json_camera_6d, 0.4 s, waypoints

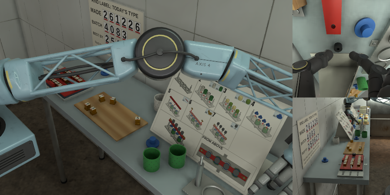R 399 242 855, -25 67 70, -74 34 -59, 39, tips 0 -32 176, 30 125 156, 0 30 178, -30 125 157. Camera 735, 1 -83 -56
{"arm": {"position": [0.399, 0.242, 0.855], "rotation": [0.629, 0.660, -0.410, -0.736, 0.337, -0.586], "gripper": 0.039, "thumb": [0.000, -0.032, 0.176], "index": [0.030, 0.125, 0.156], "middle": [0.000, 0.030, 0.178], "ring": [-0.030, 0.125, 0.157]}}

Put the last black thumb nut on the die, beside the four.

{"arm": {"position": [0.397, 0.245, 0.878], "rotation": [0.635, 0.657, -0.405, -0.730, 0.341, -0.592], "gripper": 0.039, "thumb": [0.000, -0.032, 0.176], "index": [0.030, 0.126, 0.156], "middle": [0.000, 0.030, 0.177], "ring": [-0.030, 0.125, 0.157]}}
